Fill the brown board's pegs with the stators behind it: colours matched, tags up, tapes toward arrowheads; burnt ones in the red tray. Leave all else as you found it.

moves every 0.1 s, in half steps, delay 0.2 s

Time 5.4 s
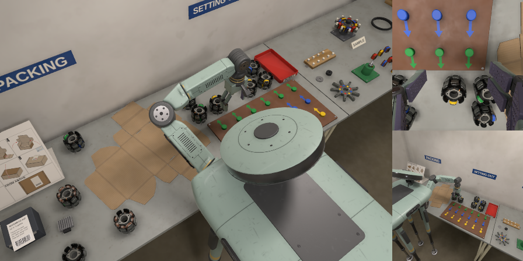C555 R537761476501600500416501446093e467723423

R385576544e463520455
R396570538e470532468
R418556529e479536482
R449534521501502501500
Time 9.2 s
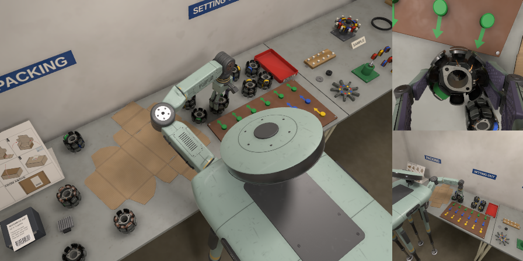C555 R538777495499600499436499423082e474726433

R632500528501466499500
R632508528501464499500
R626520528503466500500
R626538528503466500500
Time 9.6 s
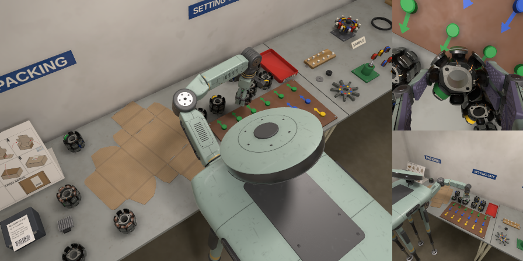C555 R567778501500600499458499409082e496724447

R618550525501468499500
R587546520501476499500
R554532513501486499500
R524514507501494499500
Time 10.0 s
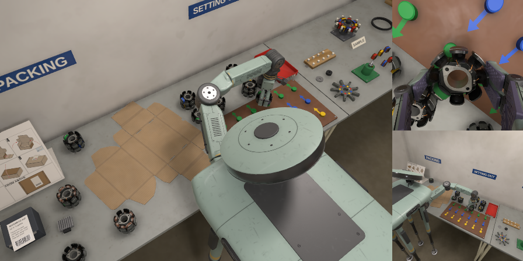C555 R592787506499600499479499402081e517729455

hold
hold
hold
R497512500
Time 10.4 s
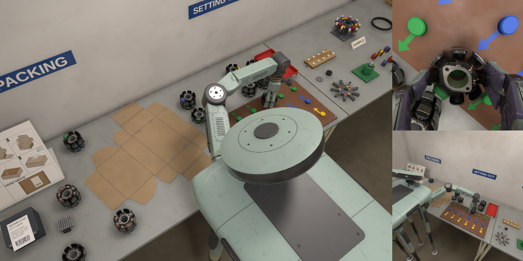C555 R595789507500600500482500402081e520730456

R499526499
R499530499
R499522501
R499510501
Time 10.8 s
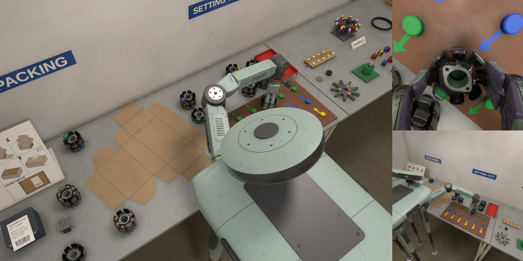C555 R595793507500600500482500402081e520731456

hold
hold
R500500500500500500511
hold
